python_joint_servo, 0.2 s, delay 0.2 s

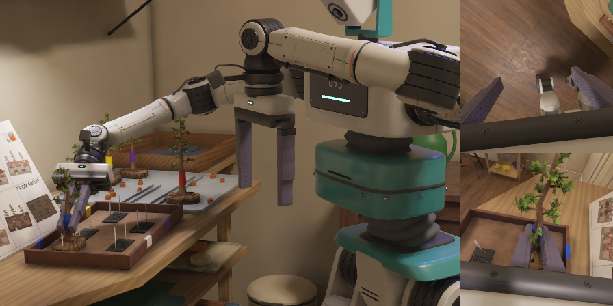R joints 71 58 -87 64 143 -47 -79, 634 -314 74, 48 66 -57, 81 -59 0, 15. L joints 106 42 -86 109 -74 99 -111, 408 166 231, 0 0 -100, 0 -100 0, 128. Torso joints 362. Base. Camera 1029 1283 559, -44 -88 -20, -89 45 -2
right.servo_j([1.234, 1.013, -1.512, 1.109, 2.503, -0.821, -1.379])
right.gripper.move(0.015)
left.servo_j([1.850, 0.734, -1.506, 1.906, -1.290, 1.736, -1.937])
left.gripper.move(0.128)
torso.move(0.362)
base.move(0.000, 0.000, 0.000)

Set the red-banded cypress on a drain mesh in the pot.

right.servo_j([1.239, 1.048, -1.507, 1.134, 2.499, -0.834, -1.374])
right.gripper.move(0.025)
left.servo_j([1.851, 0.734, -1.505, 1.908, -1.289, 1.736, -1.935])
